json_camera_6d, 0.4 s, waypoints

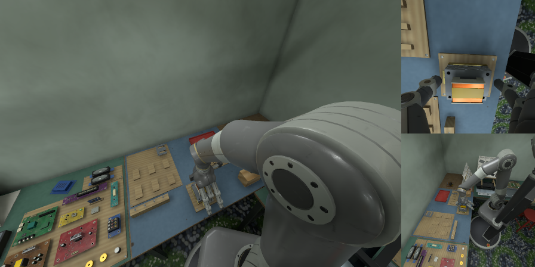R 15 278 690, 2 75 66, 43 59 -68, 113, tips 0 -69 176, 30 124 157, 0 67 178, -30 124 157. Base. Camera 734, 0 -73 -68
{"arm": {"position": [0.015, 0.278, 0.690], "rotation": [0.902, -0.302, 0.310, 0.432, 0.587, -0.684], "gripper": 0.113, "thumb": [0.000, -0.069, 0.176], "index": [0.030, 0.124, 0.157], "middle": [0.000, 0.067, 0.178], "ring": [-0.030, 0.124, 0.157]}, "base": [0.000, 0.000, 0.000]}

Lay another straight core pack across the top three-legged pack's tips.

{"arm": {"position": [0.026, 0.230, 0.675], "rotation": [0.902, -0.302, 0.310, 0.432, 0.588, -0.684], "gripper": 0.085, "thumb": [0.000, -0.055, 0.176], "index": [0.030, 0.121, 0.160], "middle": [0.000, 0.046, 0.178], "ring": [-0.030, 0.121, 0.160]}, "base": [0.000, 0.000, 0.000]}
